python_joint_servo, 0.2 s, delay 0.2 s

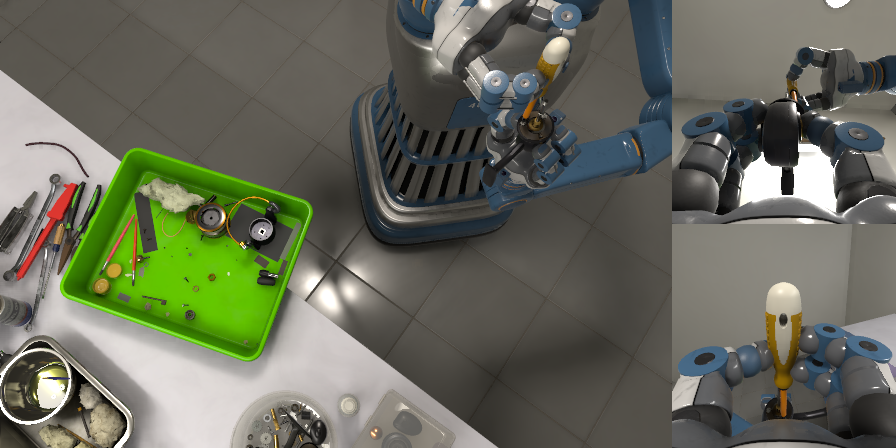R joints -26 -23 -26 132 95 28 -27, 427 -168 471, 82 57 0, 55 -80 -23, 13, tips 0 -19 107, 16 19 109, -15 16 108. L joints 20 104 64 96 73 83 -120, 422 -123 326, 8 -16 98, -81 -59 -4, 22, tips 0 23 115, 15 -22 117, -15 -22 117. Torso joints 85. Camera 687 -402 901, -31 4 -95, 14 99 0
right.servo_j([-0.454, -0.393, -0.461, 2.305, 1.664, 0.495, -0.475])
right.gripper.move(0.013)
right.move_thumb(0.000, -0.019, 0.107)
right.move_index(0.016, 0.019, 0.109)
right.move_middle(-0.015, 0.016, 0.108)
left.servo_j([0.344, 1.822, 1.126, 1.682, 1.269, 1.448, -2.101])
left.gripper.move(0.022)
left.move_thumb(0.000, 0.023, 0.115)
left.move_index(0.015, -0.022, 0.117)
left.move_middle(-0.015, -0.022, 0.117)
torso.move(0.085)

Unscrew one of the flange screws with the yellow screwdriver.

right.servo_j([-0.460, -0.371, -0.496, 2.266, 1.570, 0.569, -0.405])
right.gripper.move(0.000)
right.move_thumb(0.000, -0.009, 0.100)
right.move_index(0.015, 0.008, 0.103)
right.move_middle(-0.015, 0.008, 0.103)
left.servo_j([0.341, 1.822, 1.130, 1.681, 1.271, 1.448, -2.102])
left.gripper.move(0.007)
left.move_thumb(0.000, 0.008, 0.107)
left.move_index(0.004, -0.009, 0.110)
left.move_middle(-0.002, -0.009, 0.109)
